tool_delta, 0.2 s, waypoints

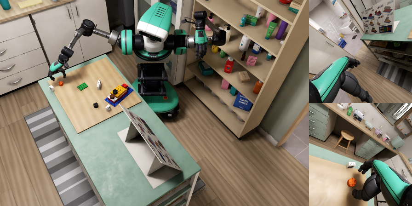R -641 1332 1297, 0 100 0, -97 0 -25, 57, tips 15 11 124, 24 83 125, 6 83 125, -10 41 66, -22 39 60. L 290 1135 1360, 0 100 -1, -6 1 100, 96, tips 15 12 123, 21 -106 124, 4 -106 125, -13 -107 122, -28 -104 102. Base. Camera 1412, 1 78 63, 100 -1 0

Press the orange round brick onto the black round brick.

R501501514500500499490t500506500i500495500m500495500r500500499l500500500 L500500500500500500500t500500500 B500500500
